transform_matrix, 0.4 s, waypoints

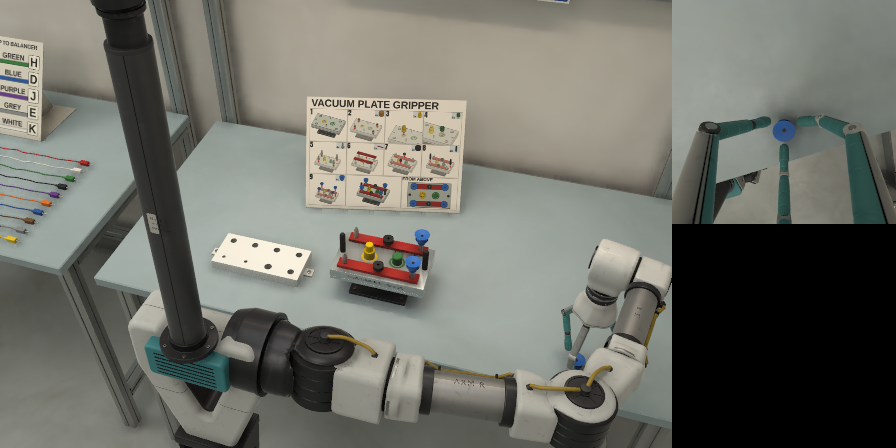R 436 -639 33, 0 0 -100, -76 -65 0, 46, tips 0 -29 199, 25 14 199, -26 15 199. Base. Camera -538 -441 1246, 69 24 -68, 31 -95 -2
matrix: 0.648 -0.762 0.000 0.436 -0.762 -0.648 0.002 -0.639 -0.002 -0.002 -1.000 0.033; gripper: 0.046; thumb: 0.000 -0.029 0.199; index: 0.025 0.014 0.199; middle: -0.026 0.015 0.199
base: 0.000 0.000 0.000

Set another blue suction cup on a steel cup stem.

matrix: 0.654 -0.756 0.001 0.436 -0.756 -0.654 0.003 -0.639 -0.002 -0.003 -1.000 0.027; gripper: 0.031; thumb: 0.000 -0.022 0.199; index: 0.020 0.011 0.199; middle: -0.018 0.010 0.199
